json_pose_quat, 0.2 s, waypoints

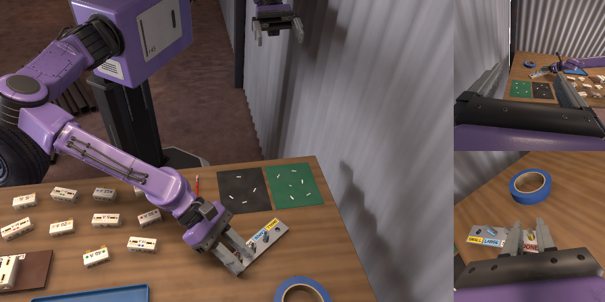R 664 -480 39, 84 -5 -53, -5 -100 0, 26. L 519 -8 273, 56 -83 -7, -83 -55 -4, 94. Camera 806 -788 707, -34 60 -72, 87 49 -1
{"right": {"position": [0.664, -0.480, 0.039], "rotation": [0.013, 0.875, -0.024, 0.483], "gripper": 0.026}, "left": {"position": [0.519, -0.008, 0.273], "rotation": [0.309, 0.639, -0.356, 0.608], "gripper": 0.094}}

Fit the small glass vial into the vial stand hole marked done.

{"right": {"position": [0.657, -0.480, 0.056], "rotation": [0.013, 0.876, -0.024, 0.482]}}
